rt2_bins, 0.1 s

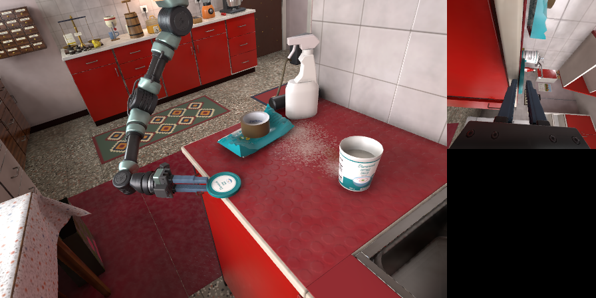R 489 186 5, -9 100 0, 0 0 100, 19. Camera 978 443 492, -77 -29 -57, -26 96 -14

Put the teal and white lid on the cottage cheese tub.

0 128 128 128 128 128 128 205
